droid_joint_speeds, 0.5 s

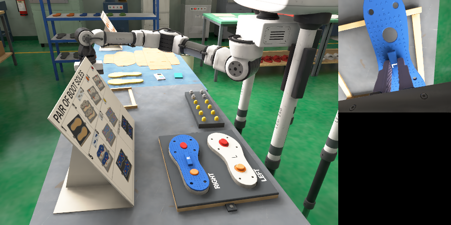R joints 51 96 -85 71 -85 97 -75, 837 -162 70, 0 0 -100, 100 9 0, 13. Torso joints 574. Base. Camera 698 886 510, -17 -86 -48, -98 18 2

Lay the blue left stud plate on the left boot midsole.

[0.50, 0.13, 0.16, 0.84, 0.24, 0.04, -0.59, 1.00, 0.001, 0.000, 0.000, 0.000]
